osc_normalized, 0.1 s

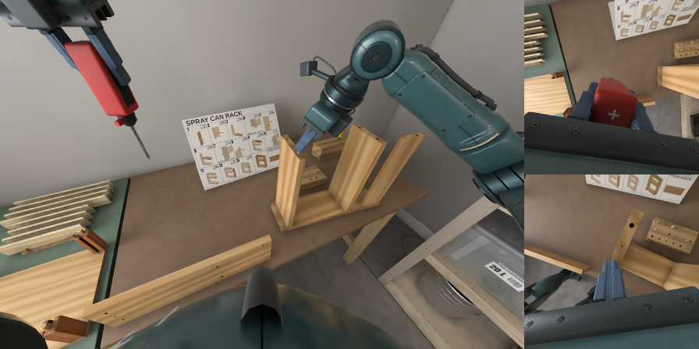R 463 -93 342, 25 33 -91, 81 -59 1, 0. L 441 263 494, 26 0 -96, 1 -100 0, 42. Base. Head 0 42. Camera 110 0 567, 74 0 -67, 0 -100 0

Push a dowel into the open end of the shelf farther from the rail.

[0.012, -0.001, 0.055, -0.004, 0.003, -0.001, 0.65, 0.000, 0.000, 0.000, 0.000, 0.000, 0.000, 0.42, 0.000, 0.000, 0.000, 0.000, 0.000]
